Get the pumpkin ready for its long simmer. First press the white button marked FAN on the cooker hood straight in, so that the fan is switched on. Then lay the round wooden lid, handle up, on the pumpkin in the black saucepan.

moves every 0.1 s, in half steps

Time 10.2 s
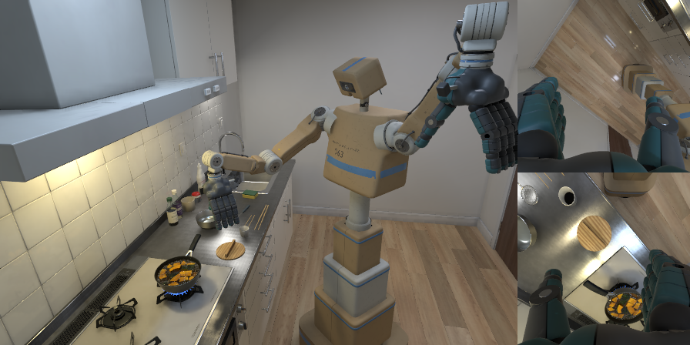C521 R440678573500600501551501414156t500404681i543593684m514593684r486593684l457593684e503635623 L610562426500600500449500586156t500597680i543407683m514407683r486407683l457407683e647526495

R502496504 L502498507
Lt500490505i500505502m500505502r500505502l500505502
Lt500459513i500517507m500517507r500517507l500517507
Lt500416511i500553513m500553513r500553513l500553513
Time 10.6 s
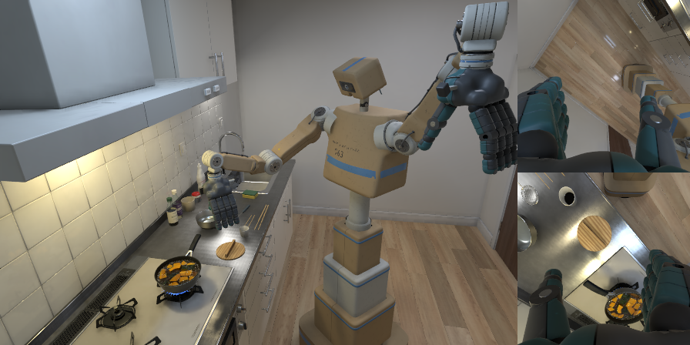C521 R440678573500600501551501414156t500404681i543593684m514593684r486593684l457593684e503635623 L610562426500600501449500586135t500578688i543418688m514418688r486418688l457418688e646526495

Lt500383491i500567510m500567510r500567510l500567510
Lt500390474i500559504m500559504r500559504l500559504
Li500535499m500535499r500535499l500535499
Li500508500m500508500r500508500l500508500
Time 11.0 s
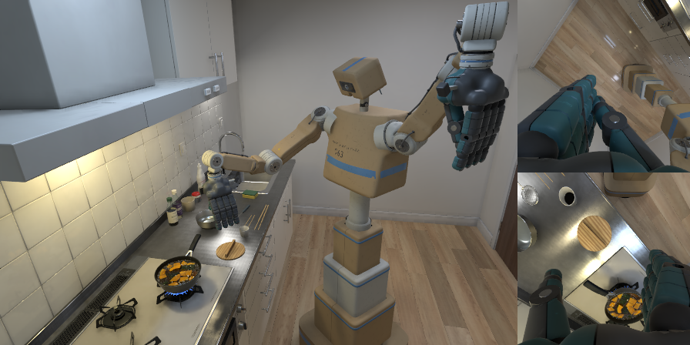C521 R440678573500600501551501414156t500404681i543593684m514593684r486593684l457593684e503635623 L610562426500600501449499586000t500487684i543474697m514474697r486474697l457474697e646526495

Lt500475486i500506499m500501500r500501500l500506499
Lt500483489i500518490m500514492r500514492l500518490
Lt500500494i500520473m500518474r500518474l500520473
Lt500512497i500522454m500520454r500520454l500522454
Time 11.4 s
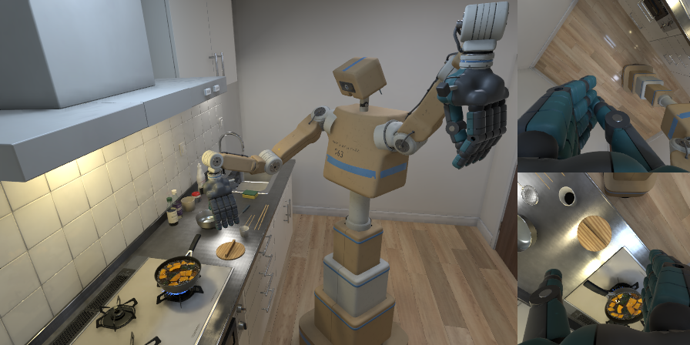C521 R440678573500600501551501414156t500404681i543593684m514593684r486593684l457593684e503635623 L610562426500600501449500586000t500484681i543474688m514474688r486474688l457474688e646526495

Lt500516497i500519456m500513455r500513455l500519456
Lt500520501i500523462m500516465r500516465l500522462
Lt500520506i500519474m500515478r500515478l500519474
Lt500509502m500503492r500503492
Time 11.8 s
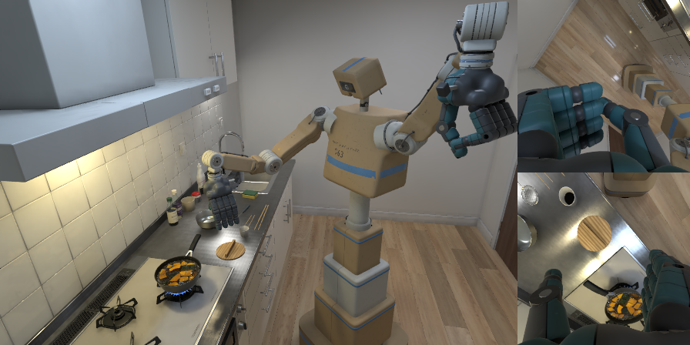C521 R440678573500600501551501414156t500404681i543593684m514593684r486593684l457593684e503635623 L610562426500600500449500586000t500499678i543488650m514488650r486488650l457488650e646526495

Li500503494m500500495r500500495l500503494
L504498508t500502501
L508500506500500503500m500501497r500501497
L515504507503500505500t500500501
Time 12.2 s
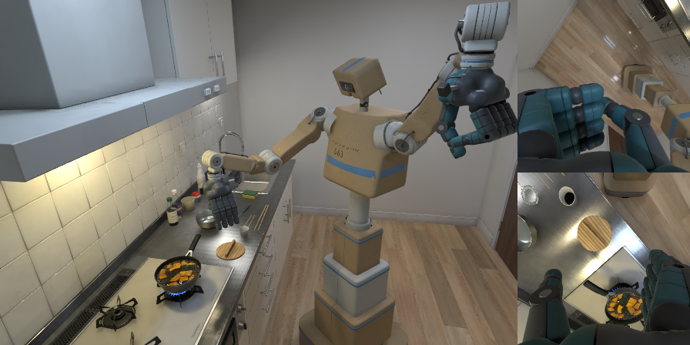C521 R440678573500600501551501414156t500404681i543593684m514593684r486593684l457593684e503635623 L610562426499600501449499586000t500502679i543490645m514490645r486490645l457490645e647526495

L523510506505502509500
L527516505505502512500t500499501l500501500
L530524504508504515500i500501500
L529530506512506517500m500501500r500501500
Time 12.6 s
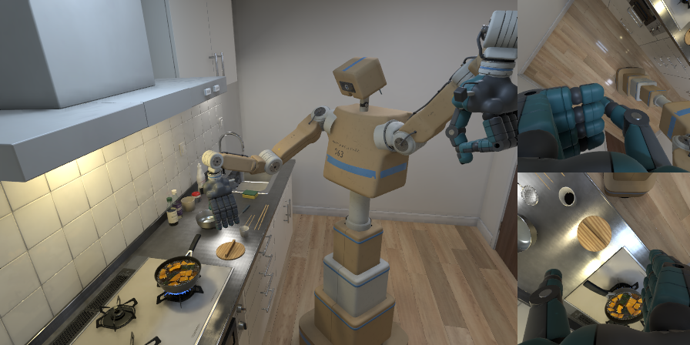C521 R440678573500600501551501414156t500404681i543593684m514593684r486593684l457593684e503635623 L616567425489599507452489587000t500501680i543490645m514490645r486490645l457490645e656530492

R502498504 L526536509513506521500t500499500
L519542511515508523500t500499500
L511550515516512524500
L499556517515516526500
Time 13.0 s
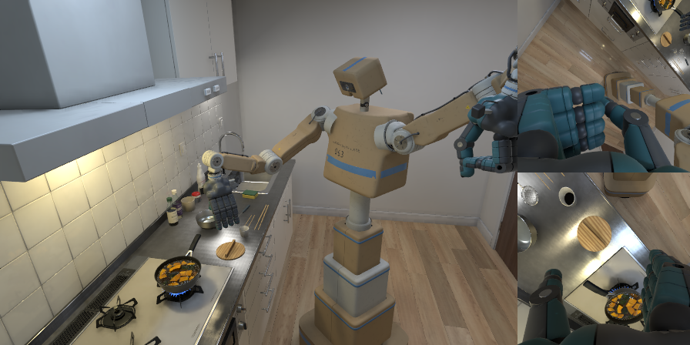C521 R440678573500600501551501414156t500404681i543593684m514593684r486593684l457593684e503635623 L618577426473594519462471588000t500501681i543491645m514491645r486491645l457491645e668541486

L486558523515518528500
L474556528515520528500
L462554533514524527500
L448552540511526527500e505578465
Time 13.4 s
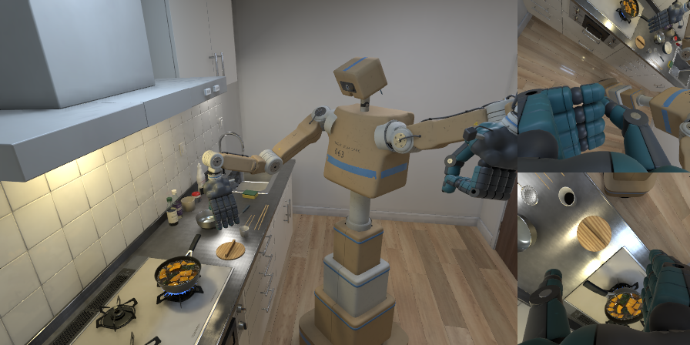C521 R440678573500600501551501414156t500404681i543593684m514593684r486593684l457593684e503635623 L610589430458584535485456588000t500500681i543491645m514491645r486491645l457491645e674557478

L439544548510526529500e495590459
L434536552510528529500e484594460
L431526552507528526500
L428516552505526525500
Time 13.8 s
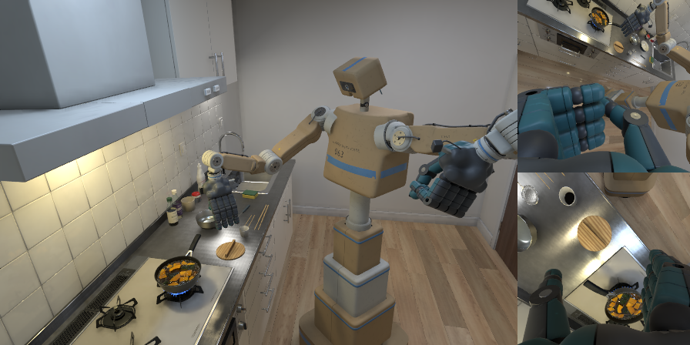C521 R440678573500600501551501414156t500404681i543593684m514593684r486593684l457593684e503635623 L593596439451572549513450586000t500500681i543491645m514491645r486491645l457491645e673574471

L430508553504524524500
L437502551503524521500
L445496548502520520500
L453494541500516516500
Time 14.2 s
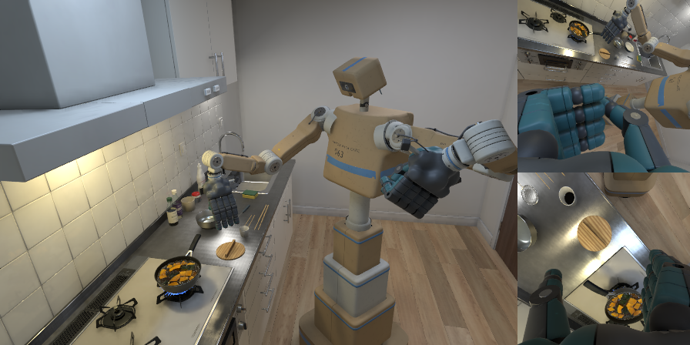C521 R440679573500600501551501414156t500404681i543593684m514593684r486593684l457593684e503635623 L579597448451564559534452581000t500500681i543491645m514491645r486491645l457491645e665586466

L465492533501512511500
L475492526501510508500
L489494517501506506500
L499496510
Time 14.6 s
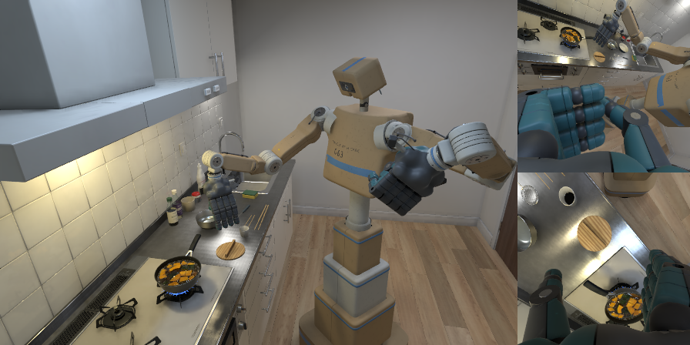C521 R440679573500600501551501414156t500404681i543593684m514593684r486593684l457593684e503636623 L574596452452561562542453578000t500500681i543491645m514491645r486491645l457491645e659591464

hold
hold
hold
hold
L504496508
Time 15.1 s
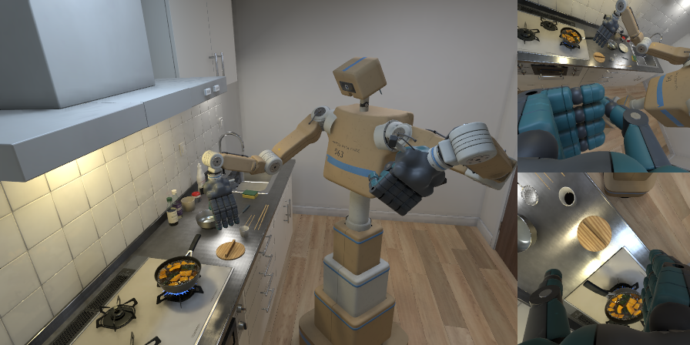C521 R440679573500600501551501414156t500404681i543593684m514593684r486593684l457593684e503635623 L574596452451561562541453578000t500500681i543491645m514491645r486491645l457491645e660591465

L507494511
hold
hold
hold
hold
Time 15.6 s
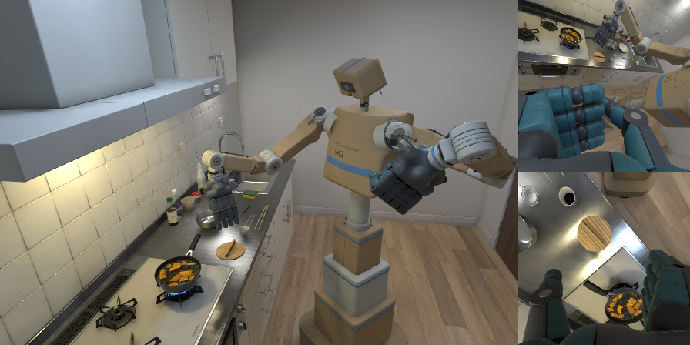C521 R440678573500600501551501414156t500404681i543593684m514593684r486593684l457593684e503635623 L574595453451561562541453578000t500500681i543491645m514491645r486491645l457491645e661590465

R502498504500510500500t500504500i500496500m500496500r500496500l500496500 L490492512499500504500
R502496504500520500500t500509500i500490500m500490500r500490500l500490500 L472484521496502507500
R502496504500528500500t500511500i500489500m500489500r500489500l500489500 L456476531495504512500
R502498504499532502500t500510499i500489499m500489499r500489499l500489499 L442466538496504515500
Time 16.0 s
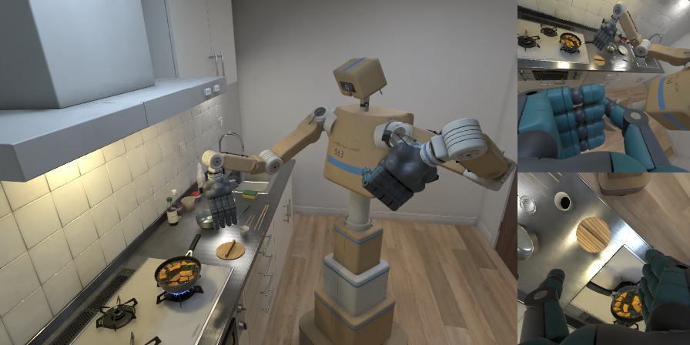C521 R440678573500600501539501408147t500412681i543584684m514584684r486584684l457584684e503635623 L568593456449560562545457578000t500500681i543491645m514491645r486491645l457491645e657592464

R502498504499536502500t500509499i500489500m500489500r500489500l500489500 L430460546495506519500
R502498504498536499500t500510499i500489500m500489500r500489500l500489500 L425456552493506520500
R502496504498536499500t500510499i500488500m500488500r500488500l500488500 L424454554493504520500
R502496504500536500500t500511500i500489500m500489500r500489500l500489500 L425454552495504522500
